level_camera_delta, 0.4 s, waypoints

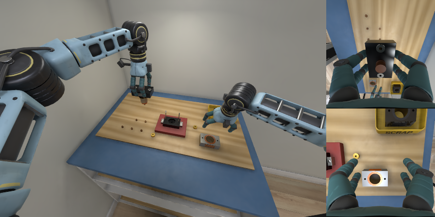R 251 427 364, 7 95 31, 97 0 -23, 97, tips 19 -57 131, 19 56 131, -19 56 131, -19 -56 131. L -93 300 461, 0 100 -1, 23 1 97, 50, tips 19 33 131, 19 -33 131, -19 -33 131, -19 33 131. Base. Camera 1385, 0 67 74, 100 0 0

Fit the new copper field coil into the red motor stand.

R471521456499500500499t500499500i500500500m500500500r500499500 L500498500500500500485t500481496i500532489m500532489r500470491 B500500500
